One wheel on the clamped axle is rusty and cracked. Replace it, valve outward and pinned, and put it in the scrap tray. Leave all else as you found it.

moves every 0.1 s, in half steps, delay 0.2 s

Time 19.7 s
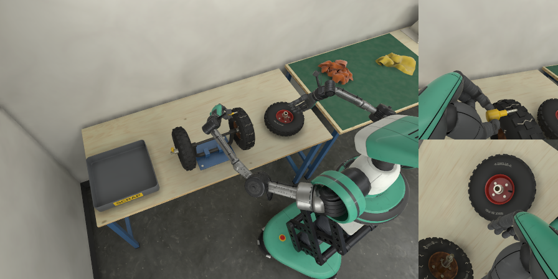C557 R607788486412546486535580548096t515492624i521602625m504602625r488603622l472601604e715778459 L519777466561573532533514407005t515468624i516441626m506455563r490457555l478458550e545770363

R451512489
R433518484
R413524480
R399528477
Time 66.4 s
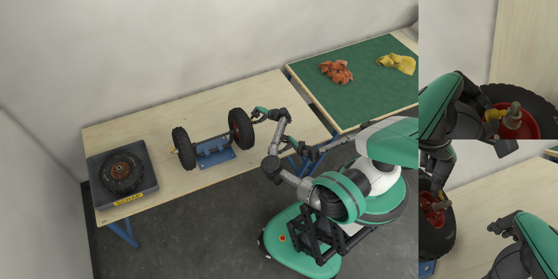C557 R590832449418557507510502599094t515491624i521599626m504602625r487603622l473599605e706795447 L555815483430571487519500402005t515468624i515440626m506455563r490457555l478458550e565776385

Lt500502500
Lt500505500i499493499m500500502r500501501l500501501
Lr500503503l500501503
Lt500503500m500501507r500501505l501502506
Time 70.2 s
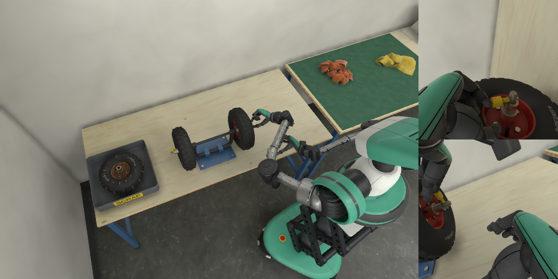C557 R591832449418557507510502599096t515490624i521600626m504604626r487605622l473599605e706795448 L557813477430571487519501402018t514476624i515430626m507457574r490460566l479461560e562777381

R585466518e585458512 L535426486t500518499i499482499
R595462520e596446508 L549416479t500519500i499484500
R591464520 L560412474t500519499i499485499
R575470517 L564412472i500490498
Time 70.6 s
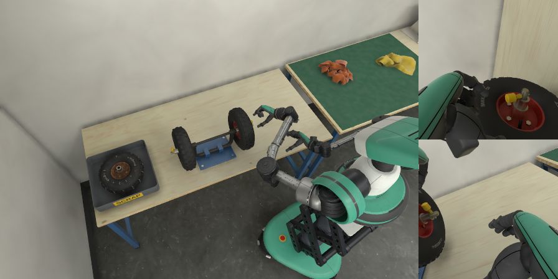C557 R606826453418557507510502599096t515488623i521606624m504606625r487607622l472604602e719789450 L562802475431571487519500402049t515496624i516407625m507457574r490460566l479461560e560774382

R553480512 L562418474e510470525
R536488508 L554428477e510468525
R516494503 L541446483
L527464488
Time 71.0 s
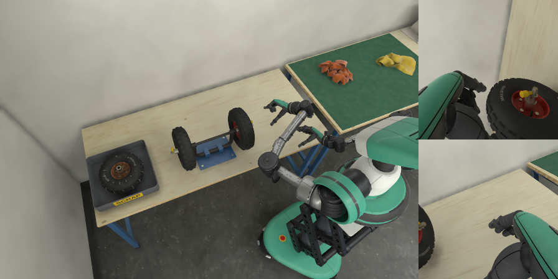C557 R621820456418557507510502599096t515488623i521606624m504606625r487607622l472604602e736778449 L575784469430571487519501402070t515512623i515398625m507457574r490460566l479461560e561769385

R500500500 L512482495
hold
hold
hold
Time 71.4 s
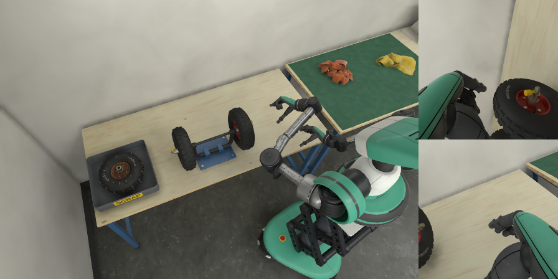C557 R622820456418557507510502599096t515488623i521606624m504606625r487607622l472604602e738776449 L579778467431571487519500402070t515512623i515398625m507457574r490460566l479461560e563766388

hold
hold
hold
hold
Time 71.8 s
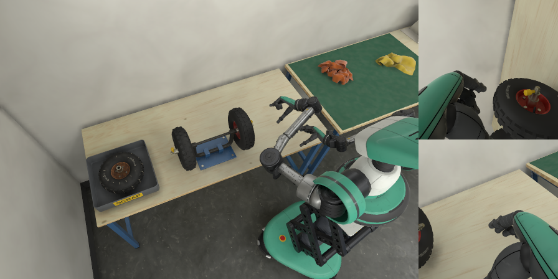C557 R622820456418557507510502599096t515488623i521606624m504606625r487607622l472604602e738776449 L579778467431571486519500402070t515512623i515398625m507457574r490460566l479461560e563766389

hold
hold
hold
hold
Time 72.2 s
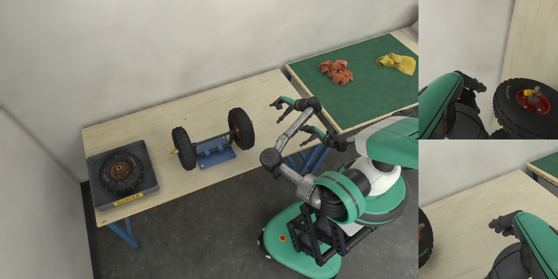C557 R622820456418557507510502599096t515488623i521606624m504606625r487607622l472604602e738776449 L579778467431571487519500402070t515512623i515398625m507457574r490460566l479461560e563766389

done
